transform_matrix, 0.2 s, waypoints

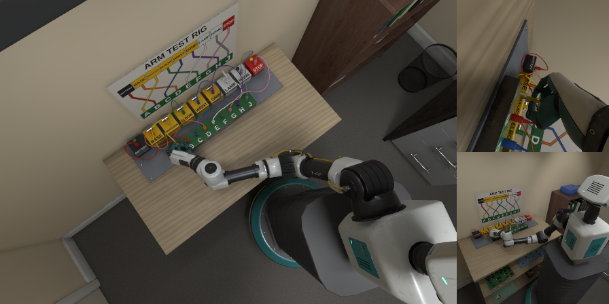R 507 -528 74, 0 -89 -45, 100 -4 8, 1, tips 18 34 106, 19 57 108, 7 45 63, -10 43 56, -22 42 51. Base. Camera 385 -243 1096, -7 -18 -98, -96 30 1
matrix: 0.086 0.996 -0.002 0.507 0.451 -0.041 -0.892 -0.528 -0.888 0.076 -0.453 0.074; gripper: 0.001; thumb: 0.018 0.034 0.106; index: 0.019 0.057 0.108; middle: 0.007 0.045 0.063; ring: -0.010 0.043 0.056; little: -0.022 0.042 0.051
base: 0.000 0.000 0.000

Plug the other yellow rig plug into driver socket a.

matrix: 0.084 0.996 -0.001 0.508 0.468 -0.041 -0.883 -0.528 -0.880 0.074 -0.470 0.065; gripper: 0.000; thumb: 0.019 0.039 0.103; index: 0.020 0.052 0.106; ring: -0.010 0.042 0.056; little: -0.022 0.042 0.050
